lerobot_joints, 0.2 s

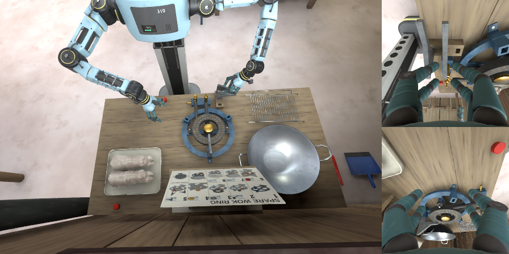R joints 75 37 -96 105 77 -59 -97, 448 -39 931, 9 33 -94, -97 26 0, 84, tips 18 -50 131, 19 50 131, -19 50 131, -19 -49 131. L joints 20 100 -63 111 -54 45 -14, 294 367 890, 1 -50 -86, 100 1 0, 22, tips 19 19 131, 19 -19 131, -19 -19 131, -19 18 131. Torso joints 782. Base. Camera 887 175 1831, -35 -4 -93, 3 100 -5
{"right_j1.pos": 75.3, "right_j2.pos": 37.5, "right_j3.pos": -96.2, "right_j4.pos": 104.6, "right_j5.pos": 76.7, "right_j6.pos": -58.6, "right_j7.pos": -96.5, "right_grip.pos": 75, "right_thumb_x.pos": 18.5, "right_thumb_y.pos": -49.8, "right_thumb_z.pos": 131.2, "right_index_x.pos": 18.6, "right_index_y.pos": 50.1, "right_index_z.pos": 131.1, "right_middle_x.pos": -18.6, "right_middle_y.pos": 49.9, "right_middle_z.pos": 131.2, "right_ring_x.pos": -18.6, "right_ring_y.pos": -49.3, "right_ring_z.pos": 131.4, "left_j1.pos": 19.7, "left_j2.pos": 99.9, "left_j3.pos": -63.4, "left_j4.pos": 110.5, "left_j5.pos": -54.3, "left_j6.pos": 45.1, "left_j7.pos": -14.0, "left_grip.pos": 19, "left_thumb_x.pos": 18.6, "left_thumb_y.pos": 18.9, "left_thumb_z.pos": 131.0, "left_index_x.pos": 18.6, "left_index_y.pos": -19.0, "left_index_z.pos": 131.2, "left_middle_x.pos": -18.6, "left_middle_y.pos": -19.3, "left_middle_z.pos": 130.9, "left_ring_x.pos": -18.6, "left_ring_y.pos": 18.4, "left_ring_z.pos": 130.6, "t1.pos": 781.5, "forward.pos": 0.0, "left.pos": 0.0, "turn_left.pos": 0.0}

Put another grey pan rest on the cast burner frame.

{"right_j1.pos": 75.3, "right_j2.pos": 37.5, "right_j3.pos": -96.2, "right_j4.pos": 104.7, "right_j5.pos": 76.7, "right_j6.pos": -58.6, "right_j7.pos": -96.5, "right_grip.pos": 75, "right_thumb_x.pos": 18.4, "right_thumb_y.pos": -50.0, "right_thumb_z.pos": 131.2, "right_index_x.pos": 18.6, "right_index_y.pos": 50.4, "right_index_z.pos": 131.1, "right_middle_x.pos": -18.6, "right_middle_y.pos": 50.3, "right_middle_z.pos": 131.2, "right_ring_x.pos": -18.6, "right_ring_y.pos": -49.6, "right_ring_z.pos": 131.4, "left_j1.pos": 19.5, "left_j2.pos": 99.7, "left_j3.pos": -63.5, "left_j4.pos": 110.6, "left_j5.pos": -54.7, "left_j6.pos": 44.8, "left_j7.pos": -13.7, "left_grip.pos": 19, "left_thumb_x.pos": 18.7, "left_thumb_y.pos": 18.7, "left_thumb_z.pos": 131.1, "left_index_x.pos": 18.6, "left_index_y.pos": -18.8, "left_index_z.pos": 131.1, "left_middle_x.pos": -18.6, "left_middle_y.pos": -19.3, "left_middle_z.pos": 130.9, "left_ring_x.pos": -18.6, "left_ring_y.pos": 17.7, "left_ring_z.pos": 130.6, "t1.pos": 781.5, "forward.pos": 0.1, "left.pos": 0.1, "turn_left.pos": 0.0}
